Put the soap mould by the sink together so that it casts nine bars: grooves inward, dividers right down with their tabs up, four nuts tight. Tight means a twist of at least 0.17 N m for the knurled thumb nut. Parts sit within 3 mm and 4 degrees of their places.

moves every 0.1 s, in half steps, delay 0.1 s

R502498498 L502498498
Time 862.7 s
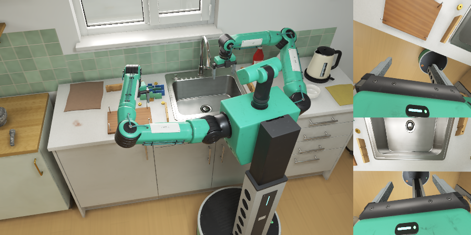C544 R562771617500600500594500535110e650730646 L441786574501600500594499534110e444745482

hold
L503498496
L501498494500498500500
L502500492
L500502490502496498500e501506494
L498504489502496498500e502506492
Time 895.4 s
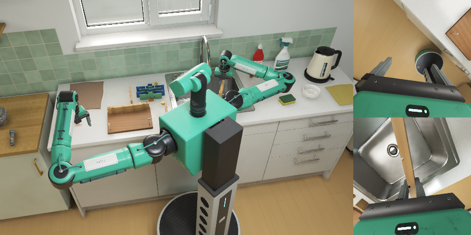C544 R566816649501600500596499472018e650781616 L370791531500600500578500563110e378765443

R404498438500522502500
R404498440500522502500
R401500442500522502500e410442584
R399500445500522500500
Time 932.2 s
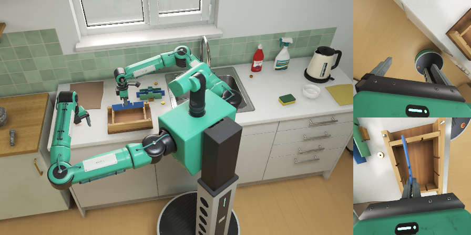C544 R416820614500600500517500401003e505751638 L369791531500600500578500563110e378765442

R500514500
R502512498
R502512498
R502510498
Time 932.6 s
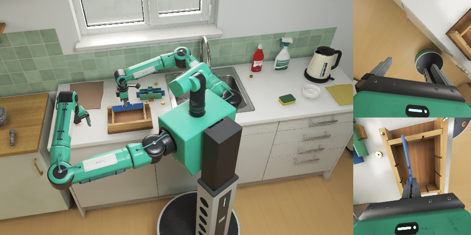C544 R415823614500600500516500401003e505753638 L369791531500600500578500563110e378765442

R504510499
R504512499
R504512501
R502508500
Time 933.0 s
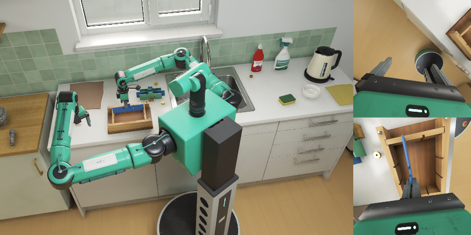C544 R416826614500600500516500401003e505754638 L369791531500600500578500563110e378765442

hold
hold
R504498499
hold
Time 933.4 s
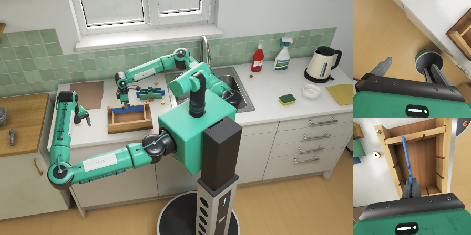C544 R415827614500600500517500401003e504755638 L369791531500600500578500563110e378765442

hold
hold
R502508500
R502518500
R504528499
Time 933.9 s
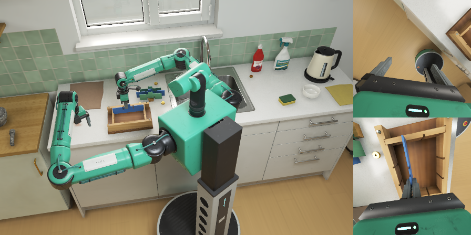C544 R415827614500600500516500401003e504755639 L369791531500600500578500563110e378765442

R504534499
R504532499
R502524498
R502516498
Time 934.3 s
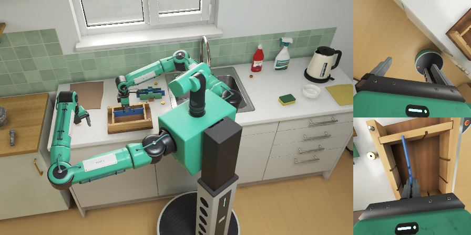C544 R415834614500600500516500401003e504759639 L369791531500600500578500563110e378765442

R504510499
R504504499
hold
hold
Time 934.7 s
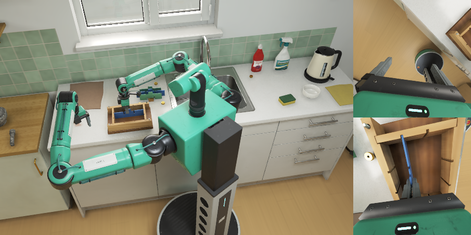C544 R415837614500600500516500401003e503760639 L370791531500600500578500563110e378765442

hold
hold
R502502498500500502515
hold
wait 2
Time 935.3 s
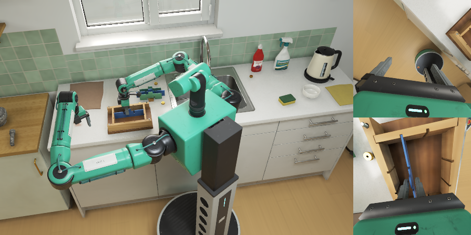C544 R415837614500600500517500401018e503761639 L369791531500600500578500563110e378765442

R504484501
R504462501
R505440505
R510426512500502500500e510462500
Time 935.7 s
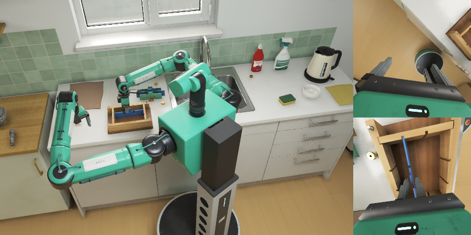C544 R416832614499600500517500401018e504759639 L369791531500600500578500563110e378765442

R524432535e526464511
R543456563500502500500e544478527
R556480588498504500500e558494538
R560494597
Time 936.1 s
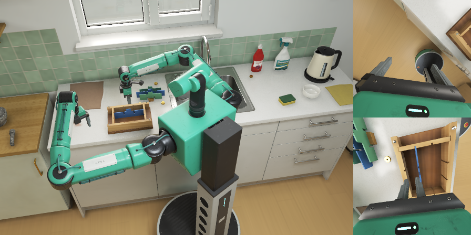C544 R421821624499600500515500401018e511752642 L369791530500600500578500563110e378765442

R562498598500504498500
R561498596
R560498597
R561500596500504500500
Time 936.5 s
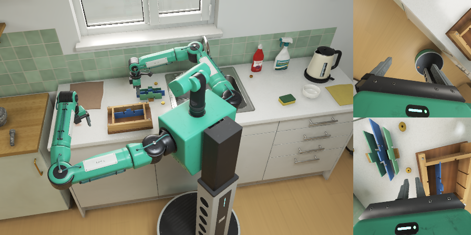C544 R434821645500600500513500401018e524752650 L369791531500600500578500563110e378765442

R559504593
R556510587500504500500
R543518563
R524528533
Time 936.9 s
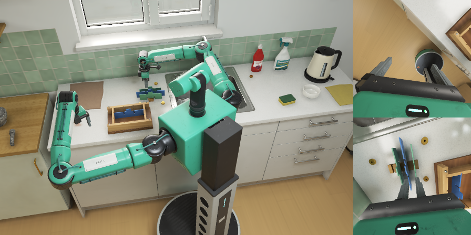C544 R445822664500600499510499401018e537754656 L370791531500600500578500563110e378765442

R510528512e496510501
hold
R502500498502500500500
hold
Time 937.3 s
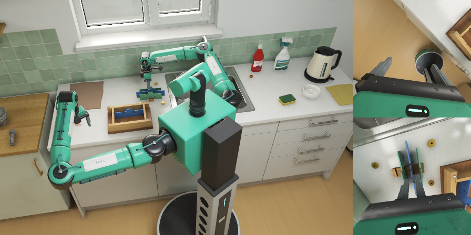C544 R447827666500600500510500401018e538756657 L369791531500600500578500563110e378765442

hold
R502498500
hold
hold
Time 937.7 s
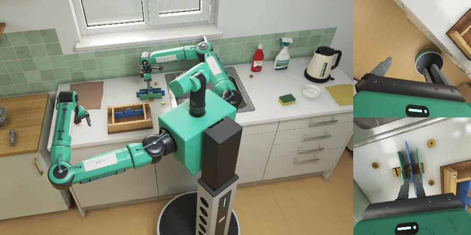C544 R447827666500600500510500401018e538756656 L370791531500600500578500563110e378765442

hold
R502512498
R500528498
R500544500
R500550500
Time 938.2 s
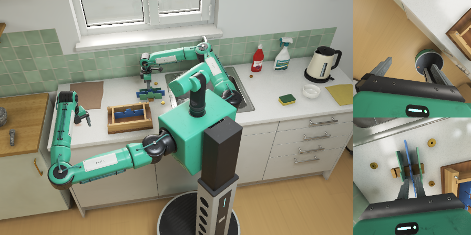C544 R446830666500600500510500401018e538758657 L370791531500600500578500563110e378765442

R502542498
R504528499
R504512499
hold
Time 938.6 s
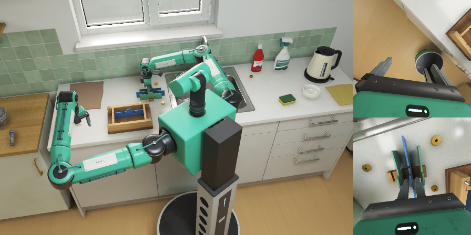C544 R446839666500600500510500401018e537762657 L369791531500600500578500563110e378765442

R502498500
R502498500500500500482
hold
hold
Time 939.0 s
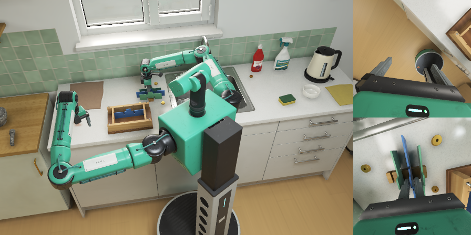C544 R446839666500600500510500401005e536762657 L369791531500600500578500563110e378765442

hold
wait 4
R502476500
R502450500
R502426498
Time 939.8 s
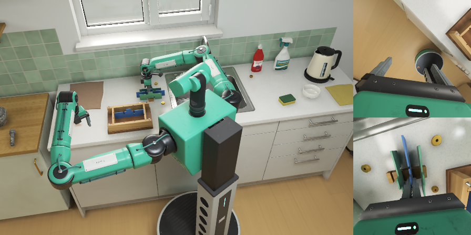C544 R446838666500600500510500401003e537762657 L369791531500600500578500563110e378765442

R505416497
R501410494
R495416485
R480438455e476468485
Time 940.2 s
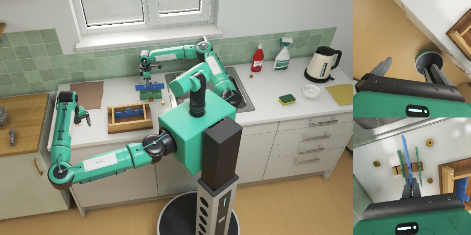C544 R446821666500600500510500401003e538754656 L370791531500600500578500563110e378765442

R468460424500498500500e465472481
R460484402e455482479
R457494396500498500500e449490478
R457498396500496500500e444494475
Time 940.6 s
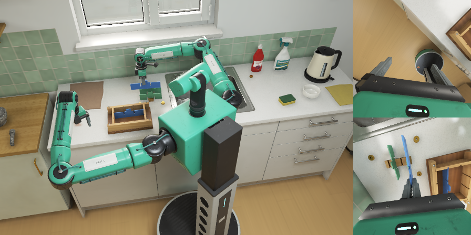C544 R440812652500600500511500401003e533748653 L369791531500600500578500563110e378765442

R458498394e444496473
R458498394e439496468
R457498396498496502500e438496465
R457498396
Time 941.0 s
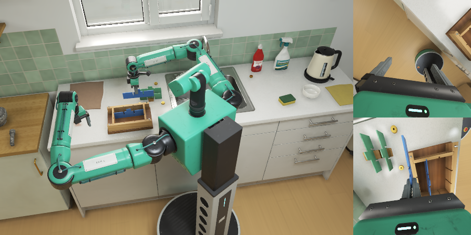C544 R430812630500600501513500401003e521746647 L369791531500600500578500563110e378765442

R457498398500498502500
R463510409500498500500
R470520425500498500500
R485530454
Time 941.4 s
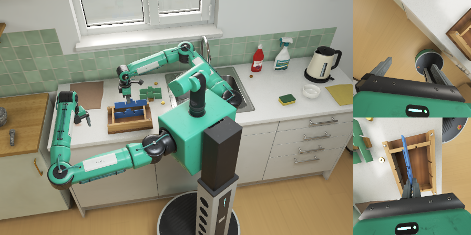C544 R420813608500600500515500401003e508745638 L369791531500600500578500563110e378765442

R496532479500498502500
R503522494
hold
hold
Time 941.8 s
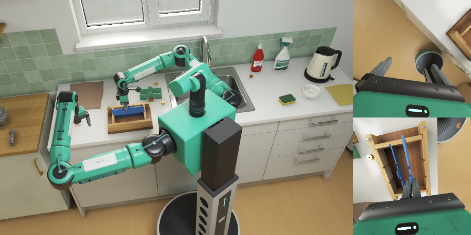C544 R418819602500600500516500401003e504749636 L369791531500600500578500563110e378765442

hold
hold
hold
R502506500
